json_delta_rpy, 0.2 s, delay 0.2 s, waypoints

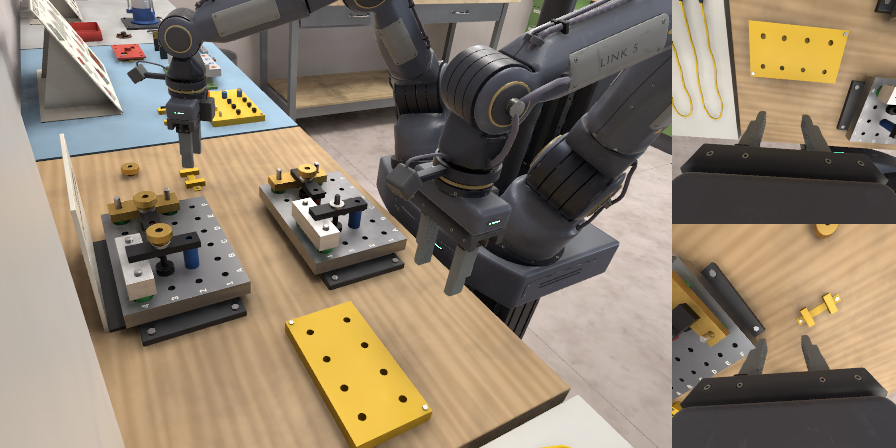R 562 -244 102, 2 -1 -100, -47 -88 0, 49. L 389 280 172, 0 0 -100, 0 -100 0, 50. Base. Camera 733 600 540, -42 -70 -57, -88 46 8

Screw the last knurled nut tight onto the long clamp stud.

{"right": {"position": {"x": 56.4, "y": -86.2, "z": -10.0}, "rotation": {"roll": -0.2, "pitch": -0.5, "yaw": 3.2}}, "left": {"position": {"x": 0.0, "y": 0.4, "z": -0.3}, "rotation": {"roll": 0.0, "pitch": 0.0, "yaw": -0.2}}, "base": {"forward": 0.8, "left": -0.4, "turn_left": 0.0}}
